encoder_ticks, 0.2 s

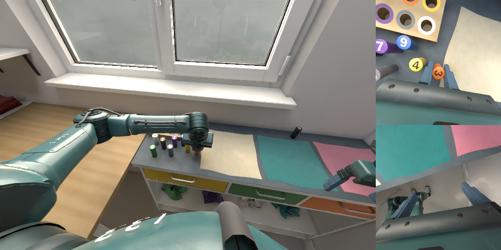R joints 31 72 -30 106 76 -96 25, 400 -413 878, 0 0 -100, 0 -100 0, 110. L joints 68 27 -85 101 51 -85 80, 488 77 827, 34 3 -94, 10 -100 0, 25. Torso joints 365. Base. Head 15 42. Camera 110 22 1300, 72 19 -67, 26 -97 0
2404,2864,1702,3255,2908,952,2329,110,2826,2358,1079,3201,2626,1082,2960,25,365,0,0,2048,2219,2525

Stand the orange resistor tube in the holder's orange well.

2404,2865,1702,3255,2908,952,2329,110,2838,2360,1089,3211,2640,1065,2959,20,365,0,0,2048,2219,2525
